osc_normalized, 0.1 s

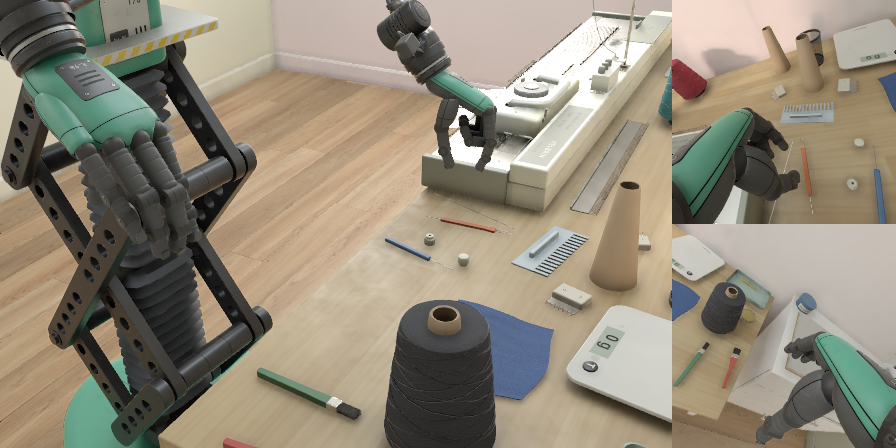R 421 -308 287, 0 0 -100, 100 0 0, 96, tips 15 -12 123, 21 106 124, 4 106 125, -13 107 122, -28 104 102. L 423 273 107, 11 -23 -97, -90 -43 0, 17, tips 15 -24 124, 15 -69 126, 6 -43 74, -10 -40 66, -22 -39 59. Camera 897 -634 586, -54 68 -50, 79 61 -4

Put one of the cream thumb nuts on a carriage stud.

[0.000, 0.000, 0.000, 0.000, 0.000, 0.000, -1.00, 0.000, 0.000, 0.000, 0.000, 0.000, 0.000, 0.000, 0.000, 0.000, 0.000, 0.000, 0.000, 0.000, 0.000, 0.000, 0.059, -0.102, -0.047, 0.001, 0.001, -0.040, 0.63, 0.000, 0.000, 0.000, 0.000, 0.000, 0.000, 0.000, 0.000, 0.000, 0.000, 0.000, 0.000, 0.000, 0.000, 0.000]
